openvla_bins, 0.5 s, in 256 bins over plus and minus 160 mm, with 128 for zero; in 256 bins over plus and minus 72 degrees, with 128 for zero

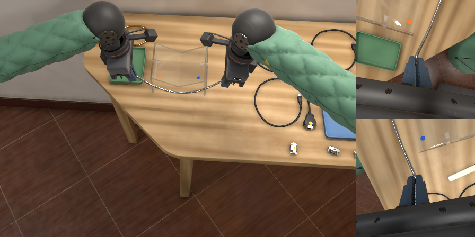R 126 -99 865, -14 40 91, 11 -90 41, 4. L -124 -115 873, 15 41 90, 0 91 -42, 4. Camera 873, -1 -41 -91

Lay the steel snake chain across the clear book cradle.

136 75 140 129 125 126 0 126 74 140 129 132 132 0
